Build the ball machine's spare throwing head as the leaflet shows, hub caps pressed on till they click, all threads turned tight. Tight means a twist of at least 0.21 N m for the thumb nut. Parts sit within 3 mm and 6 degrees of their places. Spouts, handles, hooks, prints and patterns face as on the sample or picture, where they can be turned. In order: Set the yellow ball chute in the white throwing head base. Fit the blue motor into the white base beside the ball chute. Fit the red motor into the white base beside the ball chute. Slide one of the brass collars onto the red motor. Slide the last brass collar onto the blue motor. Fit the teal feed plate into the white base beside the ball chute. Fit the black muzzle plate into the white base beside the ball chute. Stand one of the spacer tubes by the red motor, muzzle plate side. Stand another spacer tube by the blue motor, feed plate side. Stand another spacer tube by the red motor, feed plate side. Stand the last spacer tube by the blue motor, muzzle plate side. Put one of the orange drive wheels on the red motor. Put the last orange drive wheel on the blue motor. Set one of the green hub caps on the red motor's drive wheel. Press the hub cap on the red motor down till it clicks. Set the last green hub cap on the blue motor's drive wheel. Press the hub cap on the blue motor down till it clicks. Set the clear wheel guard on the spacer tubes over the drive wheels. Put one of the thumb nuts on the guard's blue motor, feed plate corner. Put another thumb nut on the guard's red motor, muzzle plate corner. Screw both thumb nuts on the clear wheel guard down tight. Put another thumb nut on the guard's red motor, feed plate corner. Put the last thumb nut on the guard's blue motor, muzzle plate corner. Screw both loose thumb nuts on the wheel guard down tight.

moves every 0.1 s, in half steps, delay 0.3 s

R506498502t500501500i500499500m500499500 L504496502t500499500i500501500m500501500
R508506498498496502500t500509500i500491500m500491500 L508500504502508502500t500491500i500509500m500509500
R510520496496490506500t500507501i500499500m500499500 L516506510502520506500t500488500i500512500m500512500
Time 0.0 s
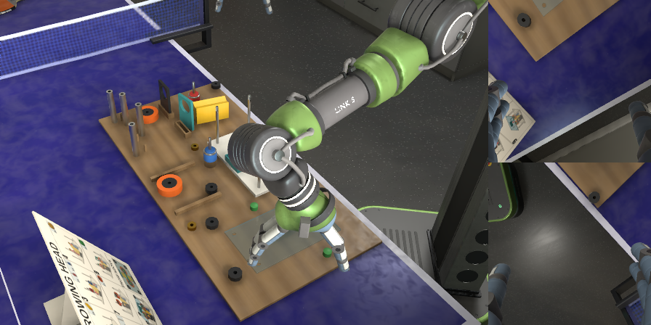C542 R503668603500600500401500514126t500425646i512574647m488574647e566581592 L522674381500600500599500485126t500575645i512426647m488426647e572594432

R516542488494480512500t500508502i500495501m500495501 L528512517504532510500t500489500i500511500m500511500
R522562485492472518500t500503499i500496499m500496499 L539512521504542512500t500489500i500511500m500511500
R531574479489464522500i500496500m500496500 L549506525504546512500t500489500i500511500m500511500
R537578477489460524500t500501498i500497499m500497499 L557500530502550510500t500489500i500511500m500511500
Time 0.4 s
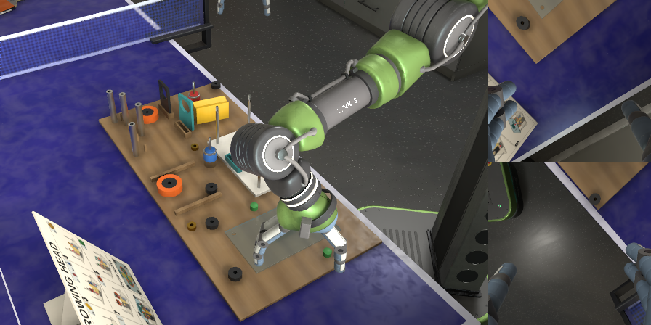C542 R503670602499600499401499512120t500432646i512570647m488570647e567582592 L523675381499600501598502480112t500565646i512436647m488436647e574595433

R543576475489456524500t500502500i500498500m500498500 L565494534502550508500t500489500i500511500m500511500
R549572473491454522500t500510502i500492501m500492501 L571486536500552504500t500489500i500511500m500511500
R553566473491454522500t500504501i500498500m500498500 L579478536498552502500t500489500i500511500m500511500
R559560474493454520500t500509501i500494501m500494501 L585472538496552500500t500489500i500512500m500512500
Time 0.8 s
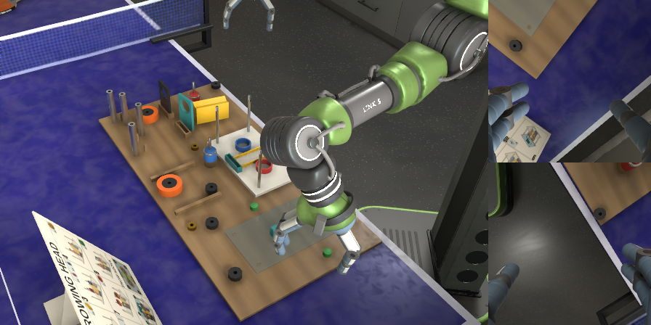C542 R507681599489599492401488493111t500436645i512564647m488564647e575593590 L530676385493600504590508457086t500552646i512449647m488449647e585606441

R565554476493454520500t500495499i500502499m500502499 L593464541494550498500t500489500i500512500m500512500
R569548476496452518500 L599454543492550496500t500498500i500502500m500502500
R575542478496452518500t500494499 L601448543492548494500t500491498i500506499m500506499
R577538478498452516500 L595446539490544492500t500498499i500502499m500502499
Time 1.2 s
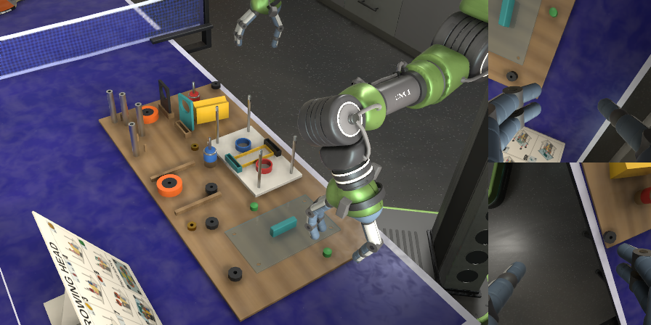C542 R515691594481597484408476470098t500444647i512559648m488559648e589604587 L542673391493600505574509433058t500538646i512463647m488463647e599614451

R581532478498452516500 L581452532492536492500t500492499i500507499m500507499
R585526478500452514500 L561462524494526492500t500499500i500502500m500502500
R587520480502452514500 L540476515496516494500t500494500i500504500m500504500
R591514482502450512500 L522486509t500501501i500500501m500500501
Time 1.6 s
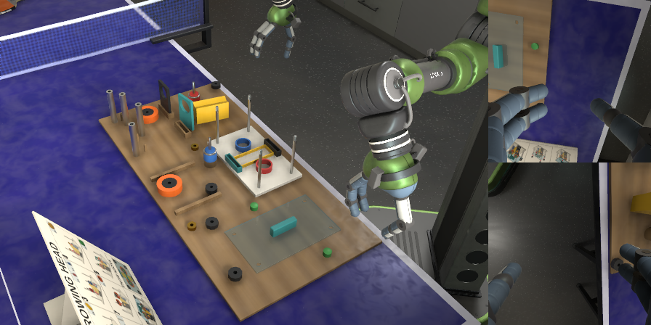C542 R526698591477594476421468448107t500437646i512561647m488561647e605613585 L557666397497600502555503416046t500531645i512469646m488469646e615619462

R593508483504450512500
R594502485504450510500
R596498487506452510500
R598492491508452510500
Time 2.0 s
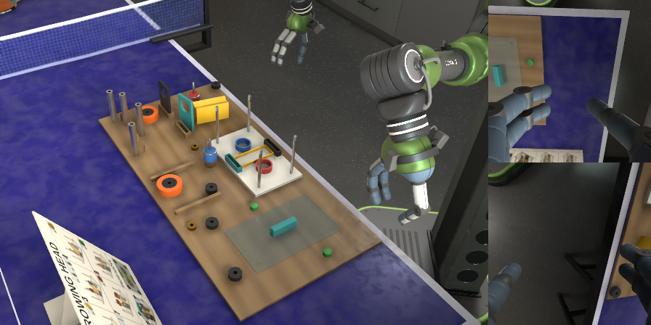C542 R539701587477593470440463429107t500437646i512562647m488562647e621618582 L563662399500600500547500412040t500528645i512472647m488472647e621620468

R600488493508452508500
R600482495510450508500
R598476497510450506500 L502500500
R598470501512450506500
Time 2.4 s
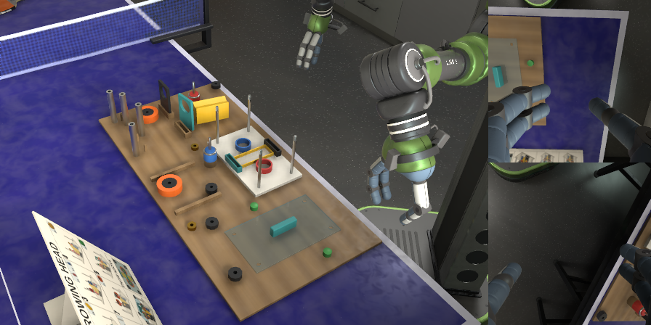C542 R554701585481593468463463415107t500437646i512562647m488562647e639620580 L563662399500600500547500412042t500530646i512471647m488471647e622620468

R598464503512452504500
R598460505514452504500
R596456507514452504500
R594450509516452504500
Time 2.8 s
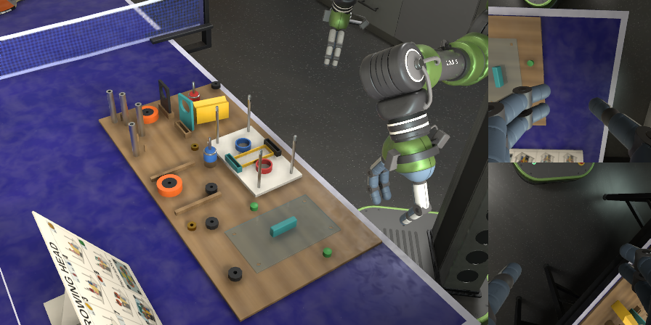C542 R569698585486594468489467406107t500437646i512562647m488562647e656619579 L563662399500600500547500412042t500530646i512471647m488471647e622620468

R592446513518452502500
R590440514520452503500
R588434516520454501500
R584430518520454501500
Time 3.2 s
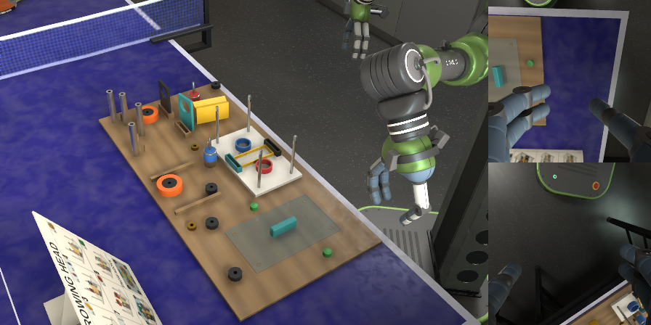C542 R584691586492596473514474404107t500437646i512562647m488562647e673615578 L563662399500600500547500412042t500530646i512471647m488471647e621620468

R579424520522454501500
R575420522522454501500
R569418524524458501500
R563418524522460501500
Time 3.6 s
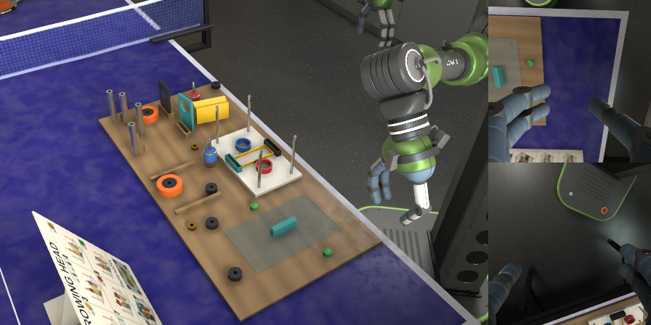C542 R598680588497598482538485409107t500437646i512562647m488562647e689607577 L563662399500600500547500412042t500530646i512471647m488471647e621620468

R551430521520466501500
R538444517516474498500
R524464511510484498500
R512480506
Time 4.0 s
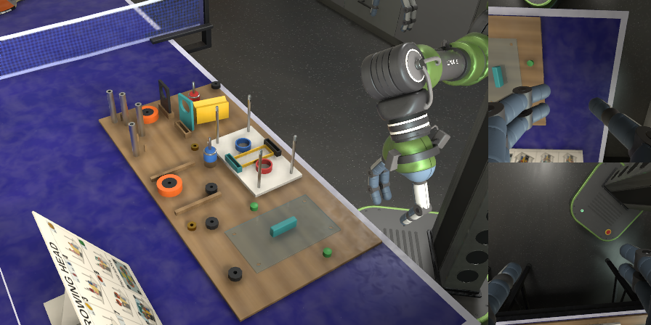C542 R609668592499600494559496419107t500437646i512562647m488562647e703598578 L563662399500600500547500412042t500530646i512471647m488471647e621620468

hold
hold
hold
hold
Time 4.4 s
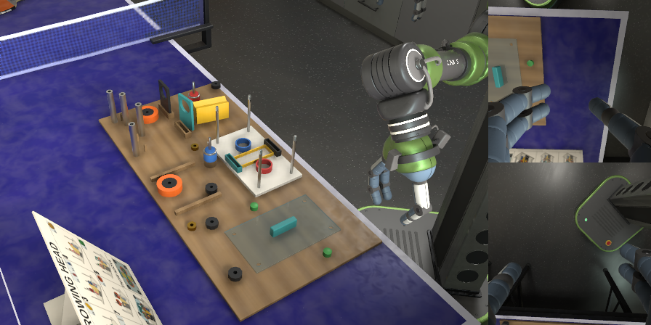C542 R612662594500600500566500425107t500437646i512562647m488562647e709592578 L564662399500600500547500412042t500530646i512471647m488471647e621620468

B502498503
B507493511
B515486521
B524479532
B532473543
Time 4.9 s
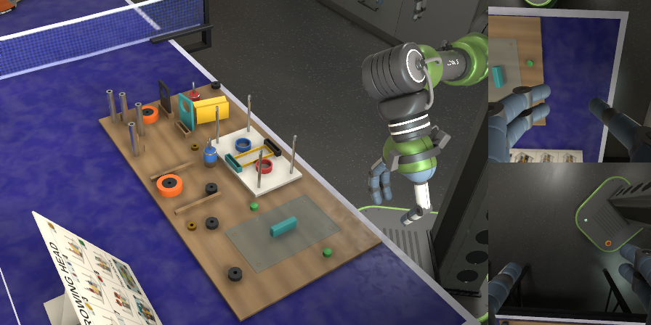C542 R612662594500600500566500425107t500437646i512562647m488562647e709592578 L564662399500600500547500412042t500530646i512471647m488471647e621620468

B539468552
R493502505500500500500 B544463559
B549460565
B552458570
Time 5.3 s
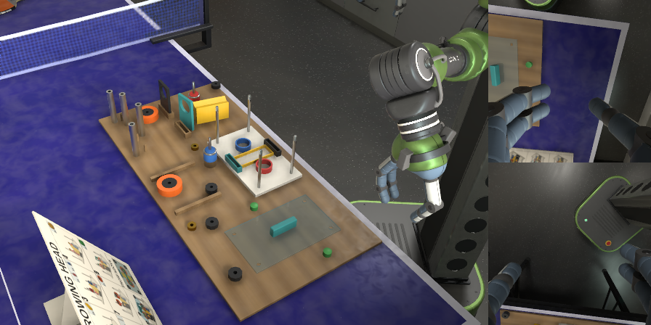C542 R596662600500600500574500432107t500437646i512562647m488562647e696592591 L568662401500600500556500417042t500530646i512471647m488471647e619620474

B554456573
R496500499 B555455574
B555456574
B553458571
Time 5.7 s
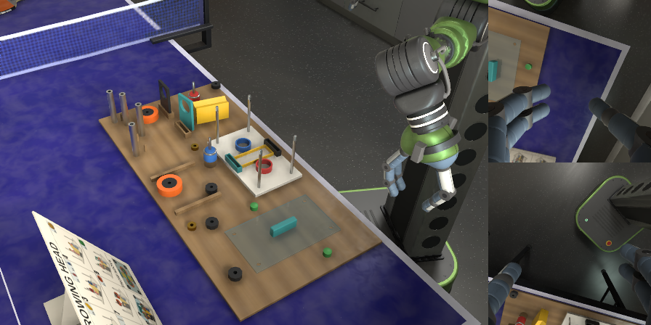C542 R563662607500600500585500448107t500437646i512562647m488562647e665592617 L574661406500600500571500429042t500530646i512471647m488471647e610620487

B550460567
B545462561
B539466554
B533472545
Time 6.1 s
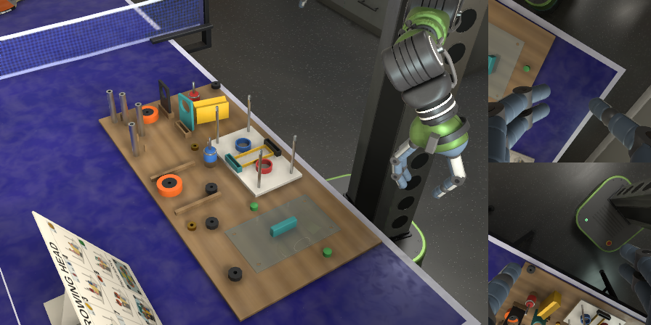C542 R527662607500600500594500467107t500437646i512562647m488562647e624592638 L579661413500600500584500446042t500530646i512471647m488471647e598620499

B526478536
B518484526
B510491515
hold
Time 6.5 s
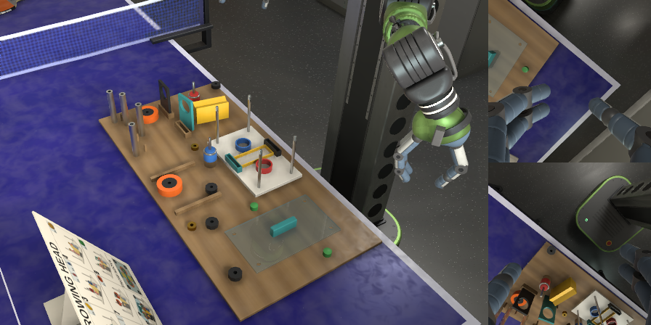C542 R501662602500600500598500481107t500437646i512562647m488562647e590592648 L582661418501600500591499459042t500530646i512471647m488471647e587620507

hold
hold
hold
hold
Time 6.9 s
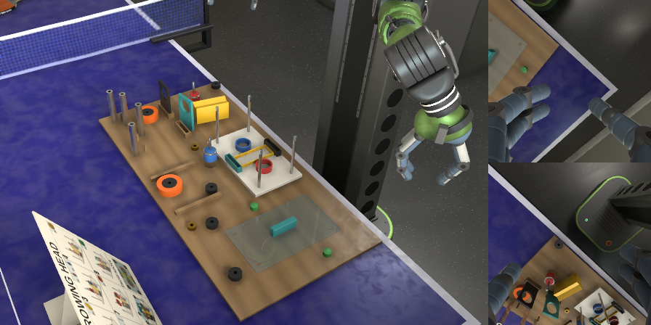C542 R495662600500600500599500485107t500437646i512562647m488562647e580592650 L583662419500600500593500462042t500530646i512471647m488471647e584620509

hold
hold
hold
hold
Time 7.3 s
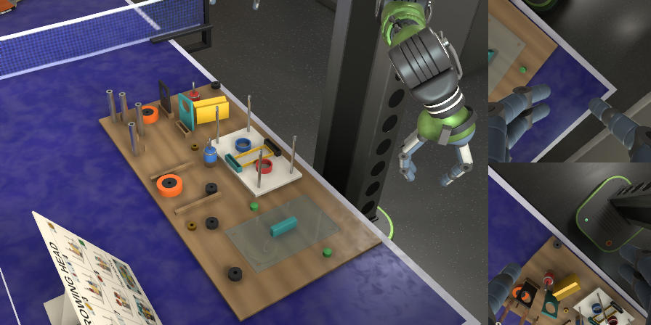C542 R496662600500600500599500485107t500437646i512562647m488562647e580592650 L584662419500600500593500462042t500530646i512471647m488471647e584620509

hold
R501502501 L501502501
R500516500e500516500 L499514501e500516500
R499534501e500534500 L499532501e500534500
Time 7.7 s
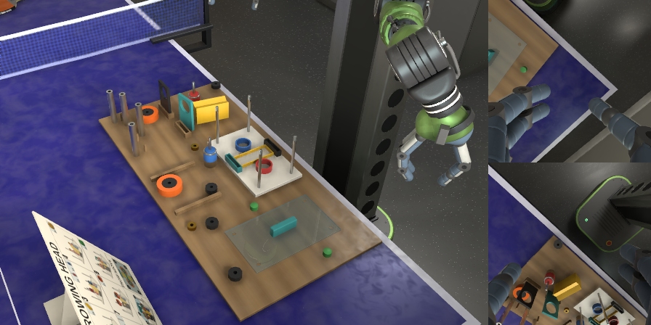C542 R496662600500600500599500485107t500437646i512562647m488562647e580592650 L583662419500600500593500462042t500530646i512471647m488471647e584620509

R499554501e500550500 L499552501e500550500
R499564501e499558499 L500564500e501556501
R500566500e499558499 L500566500e501558501
R501562501e500558500 L501562501e500558500
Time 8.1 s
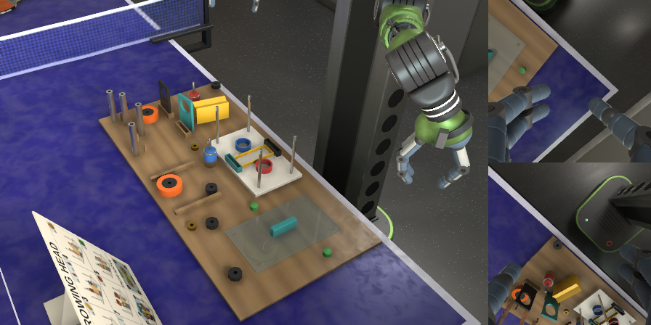C542 R496665600500600500599500485107t500437646i512562647m488562647e580594650 L583665419500600500593500462042t500530646i512471647m488471647e584622509

R501554501e500558500 L501554501e500558500
R501540501e501552501 L500542503e499554499
R500524500
hold
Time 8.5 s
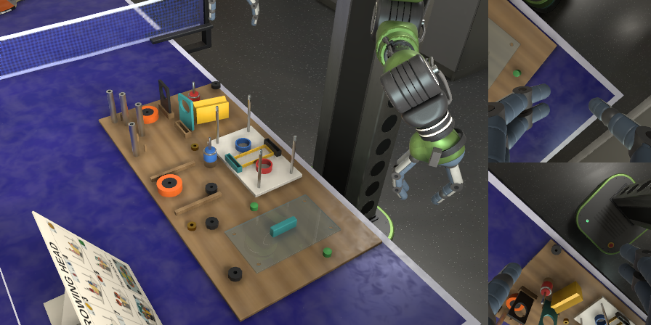C542 R496675600500600500599500485107t500437646i512562647m488562647e580603649 L583675419500600500593500462042t500530646i512471647m488471647e584631509

hold
L500500500
hold
hold
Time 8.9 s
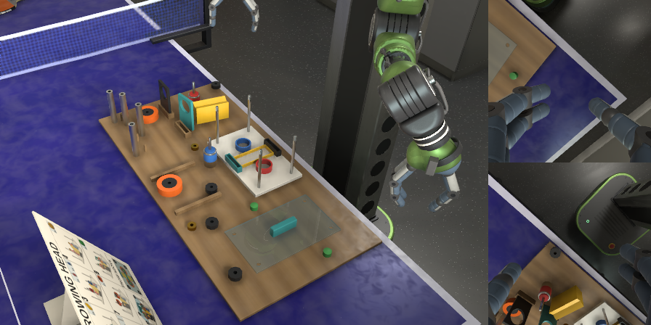C542 R496679600500600500599500485107t500437646i512562647m488562647e580609650 L583679419500600500593500462042t500530646i512471647m488471647e584637509

E499504
E497518
E495532
E495535
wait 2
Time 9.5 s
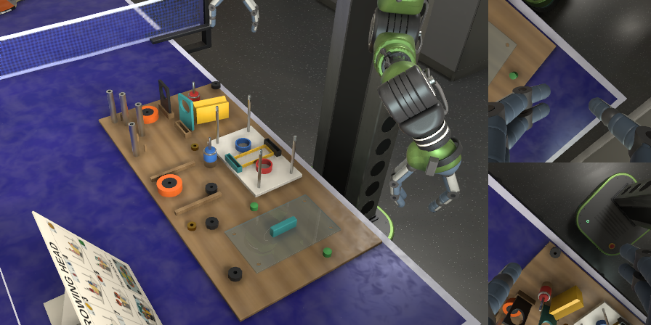C542 R496679600500600500599500485107t500437646i512562647m488562647e580609650 L583679419500600500593500462042t500530646i512471647m488471647e584637509

hold
hold
hold
hold
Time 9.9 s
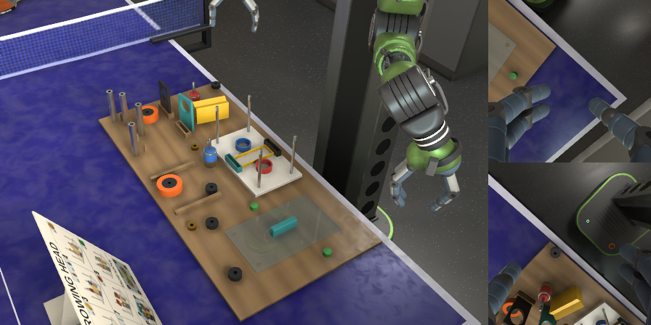C542 R496679600500600500599500485107t500437646i512562647m488562647e580609650 L583679419500600500593500462042t500530646i512471647m488471647e584637509

hold
R496506489500496500500
R491514471500492500500
R481528442500482500500
R473542414500476500500
R465552389500470500500
R463556377500466500500
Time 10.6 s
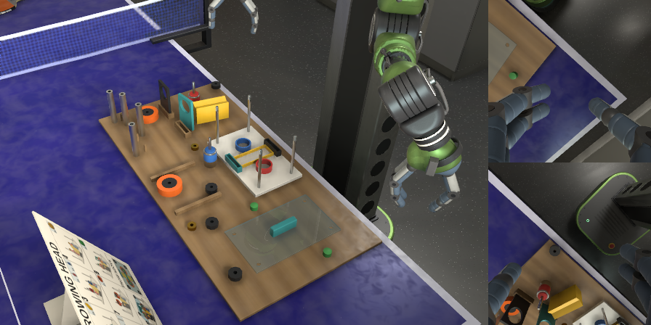C542 R495680597500600500599500487107t500437646i512562647m488562647e577610651 L583679419500600500593500462042t500530646i512471647m488471647e584637509

R461558370498464499500
R462560368498462499500
R462560368498462499500
R462558371500464500500
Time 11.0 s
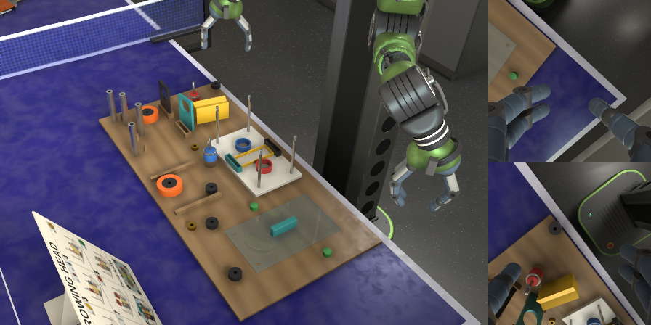C542 R490688581500600500600500503107t500437646i512562647m488562647e560620652 L583679419500600500593500462042t500530646i512471647m488471647e584638509

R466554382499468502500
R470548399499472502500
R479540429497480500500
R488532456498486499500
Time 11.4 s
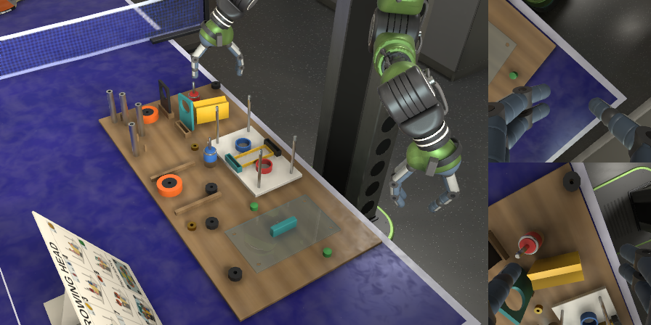C542 R484698560500600501597500523107t500437646i512562647m488562647e546630639 L583679419500600500593500462042t500530646i512471647m488471647e584638509

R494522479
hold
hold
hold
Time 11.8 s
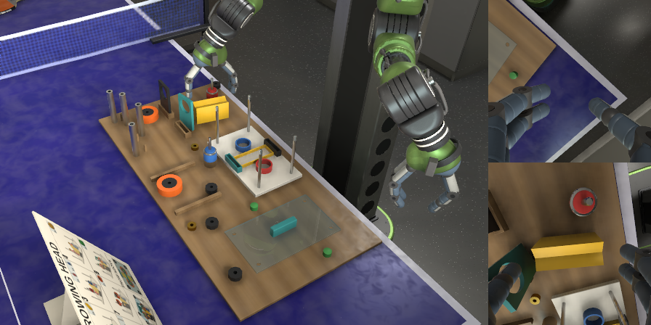C542 R480704549500600500594500533107t500437646i512562647m488562647e539634629 L583679419500600500593500462042t500530646i512471647m488471647e584637509

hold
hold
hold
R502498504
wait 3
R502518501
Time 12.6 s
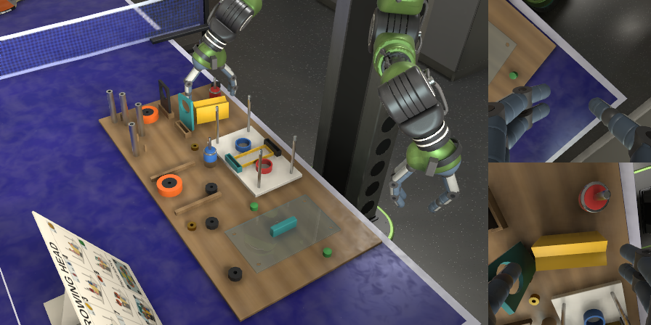C542 R480705548500600500594500534107t500437646i512562647m488562647e538635628 L583679419500600500593500462042t500530646i512471647m488471647e584638509

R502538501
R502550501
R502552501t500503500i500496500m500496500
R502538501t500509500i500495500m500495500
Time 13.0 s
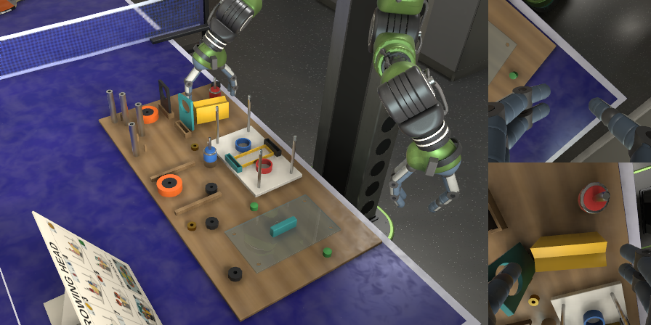C542 R480706548500600500594500534107t500437646i512562647m488562647e538635628 L583679419500600500593500462042t500530646i512471647m488471647e584637509

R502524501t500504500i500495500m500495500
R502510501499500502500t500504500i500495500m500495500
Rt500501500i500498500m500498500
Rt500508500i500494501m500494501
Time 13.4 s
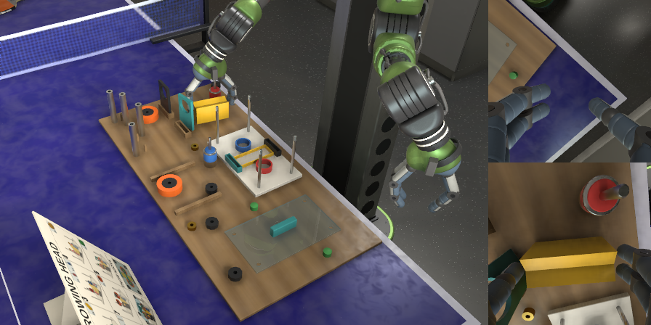C542 R480714548500600500594500534098t500443646i512558646m488558646e538635627 L583679419500600500593500462042t500530646i512471647m488471647e584638509

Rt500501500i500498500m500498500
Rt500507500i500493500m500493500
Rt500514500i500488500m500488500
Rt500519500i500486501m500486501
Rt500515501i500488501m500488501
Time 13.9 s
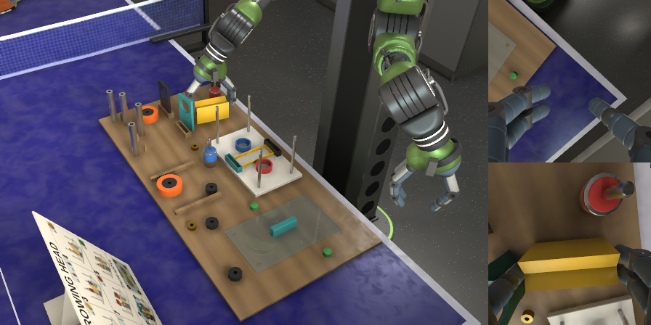C542 R480715548500600500594500534091t500445646i512553647m488553647e537635627 L583679419500600500593500462042t500530646i512471647m488471647e584637509

R500496503t500509501i500492501m500492501
R500486503t500506501i500494501m500494501
R502468501
R501436498t500511500i500491500m500491500
R504408495500498500500t500516500i500488500m500487500
R510382488t500518500i500486500m500486500
R518372476500496500500t500516500i500488500m500488500
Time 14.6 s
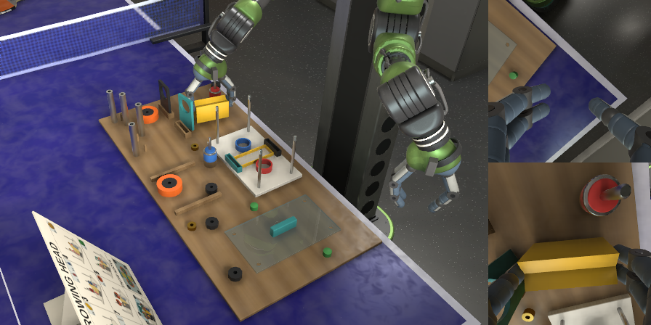C542 R480714548500600500594500534090t500446646i512553647m488553647e538635627 L583679419500600500593500462042t500530646i512471647m488471647e584638509

R531374458500494500500t500513500i500489500m500489500
R542384438500492500500t500512500i500490500m500490500
R554404418500490500500t500510500i500491500m500491500
R563424404500488500500t500509500i500492500m500492500
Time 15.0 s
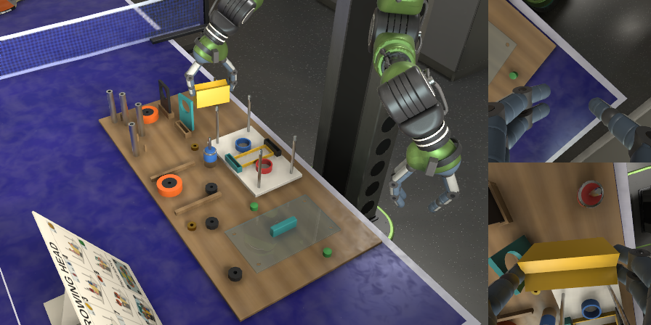C542 R481697546500600500594500535089t500446646i512553647m488553647e538635629 L583679419500600500593500462042t500530646i512471647m488471647e584637509

R571448392501486498500t500508501i500493501m500493501
R576470386501486498500t500507501i500495500m500495500
R577494384501486498500t500506501
R576518386498486499500t500508501i500494500m500494500
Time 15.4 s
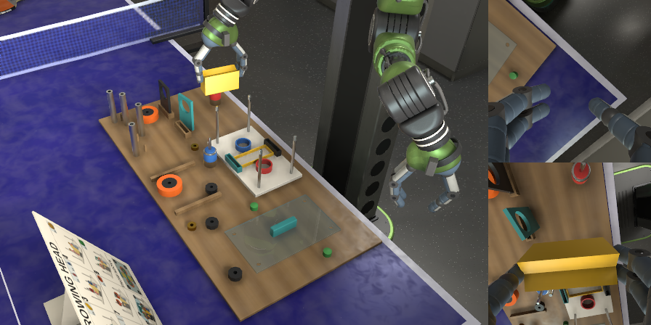C542 R488681535499600500592501540090t500446645i512553647m488553647e532636623 L583679419500600500593500462042t500530646i512471647m488471647e584638509

R568546395498486499500t500510501i500493501m500493501
R561574410498488499500
R545598431t500512500i500491500m500490500
R533614452498494499500t500514500i500488500m500487500
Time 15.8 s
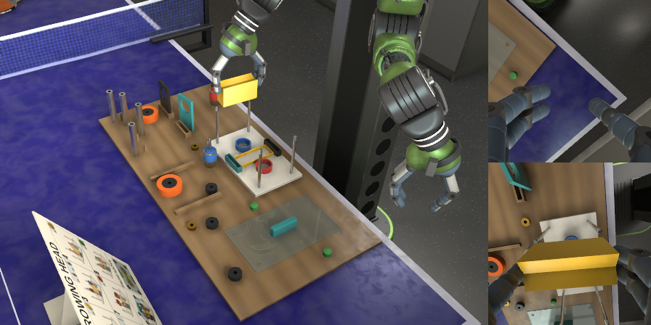C542 R500679517499600501588500547090t500445646i512553647m488553647e527638609 L583679419500600500593500462042t500530646i512471647m488471647e584638509

R520612473t500516500i500486500m500486500
R512600486t500515500i500488500m500488500
R505578497t500513500i500489500m500489500
R502554501t500511500i500490500m500490500
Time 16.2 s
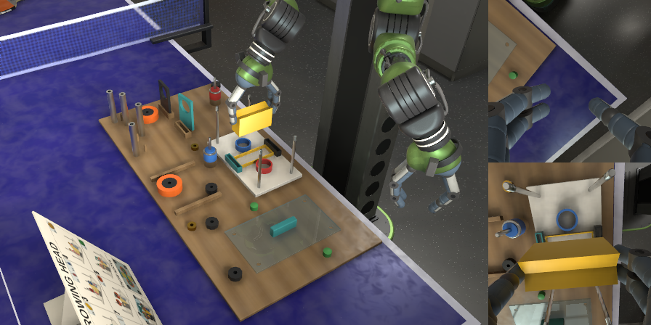C542 R508692504500600501586500551089t500446646i512553647m488553647e527637599 L583679419500600500593500462042t500530646i512471647m488471647e584638509

R500530503t500510500i500491500m500491500
R500514503t500509500i500493500m500492500
R500504503t500508500i500494500m500494500
Rt500507500i500495500m500495500
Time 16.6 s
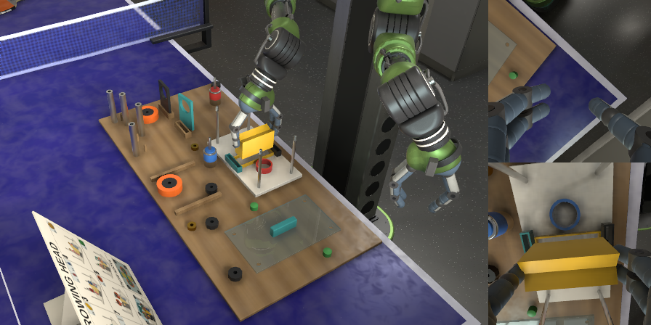C542 R509706502500600500585500552089t500446646i512553647m488553647e527637596 L583679419500600500593500462042t500530646i512471647m488471647e584638509

Rt500505501i500496500m500496500
Rt500504501i500496500
Rt500502500i500497500m500497500
R499500502t500504500
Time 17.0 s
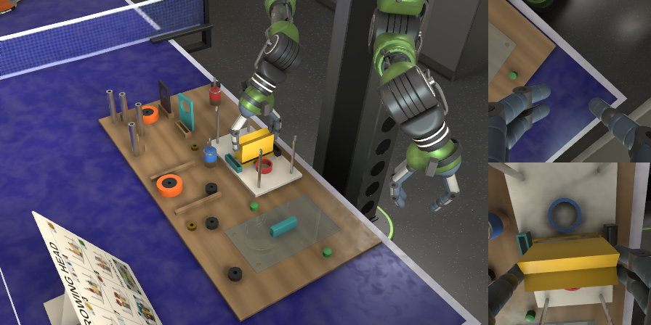C542 R509708502500600500585500552090t500446645i512553646m488553646e527637596 L583679419500600500593500462042t500530646i512471647m488471647e584638509

Rt500507501i500495501m500495501
R499504502
R499506502t500506501
R500508503t500507500i500494500m500494500
R500510503t500512500i500491500m500491500
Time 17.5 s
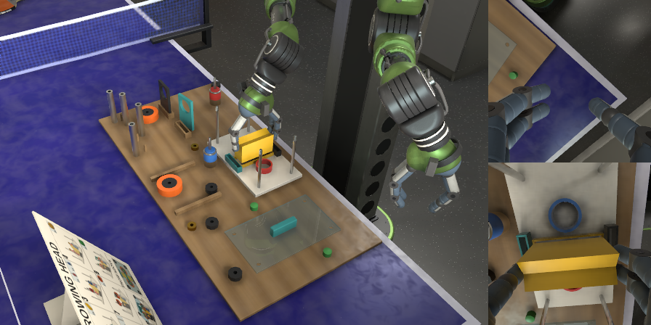C542 R509709502500600500585500552091t500445645i512553647m488553647e526637596 L583679419500600500593500462042t500530646i512471647m488471647e584638509

R500512503t500515500i500489500m500488500
R500512503t500513500i500490500m500490500
R500510503t500510500i500491500m500491500
R500506503t500507501i500493500m500493500
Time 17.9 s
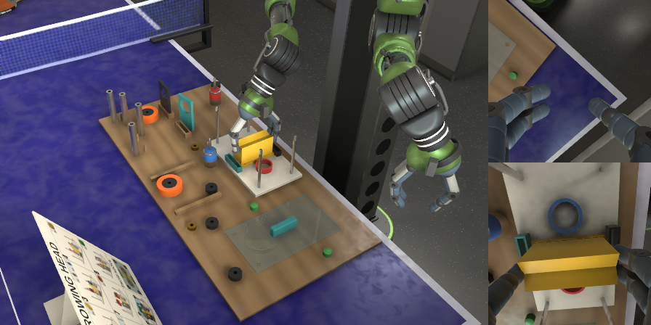C542 R509710502500600500585500552090t500446645i512553647m488553647e526637596 L583679419500600500593500462042t500530646i512471647m488471647e584638509

Rt500505501i500495500m500495500
Rt500504501i500496500m500496500
Ri500497500m500497500
Rt500506501m500496501
